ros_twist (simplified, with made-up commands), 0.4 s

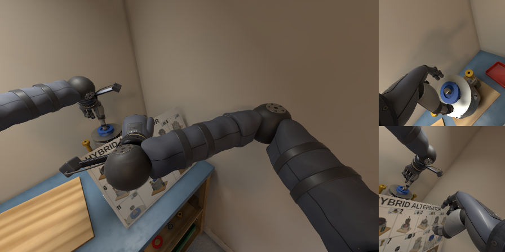R 496 111 315, 57 7 -82, 81 9 57, 32, tips 15 14 124, 15 79 126, 6 44 74, -10 40 66, -21 39 59. L 705 311 235, -1 0 -100, -89 -46 0, 77, tips 15 -1 124, 24 -93 125, 7 -93 125, -10 -40 66, -21 -39 59. Base. Camera 137 -9 617, 79 -8 -60, -10 -99 0

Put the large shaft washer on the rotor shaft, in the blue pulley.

right_twist: {linear: {x: 0.000, y: 0.000, z: 0.000}, angular: {x: 0.00, y: 0.00, z: 0.00}}
right_gripper: {position: 0.032}
right_thumb: {thumb_x: 0.000, thumb_y: 0.000, thumb_z: 0.000}
right_index: {index_x: 0.000, index_y: 0.000, index_z: 0.000}
right_middle: {middle_x: 0.000, middle_y: 0.000, middle_z: 0.000}
right_ring: {ring_x: 0.000, ring_y: 0.000, ring_z: 0.000}
right_little: {little_x: 0.000, little_y: 0.000, little_z: 0.000}
left_twist: {linear: {x: 0.000, y: 0.000, z: 0.000}, angular: {x: 0.00, y: 0.00, z: 0.00}}
left_gripper: {position: 0.070}
left_thumb: {thumb_x: 0.000, thumb_y: 0.029, thumb_z: -0.003}
left_index: {index_x: -0.020, index_y: -0.028, index_z: -0.002}
left_middle: {middle_x: -0.003, middle_y: 0.121, middle_z: -0.099}
left_ring: {ring_x: 0.000, ring_y: 0.000, ring_z: 0.000}
left_little: {little_x: 0.000, little_y: 0.000, little_z: 0.000}
cmd_vel: {linear: {x: 0.000, y: 0.000}, angular: {z: 0.000}}
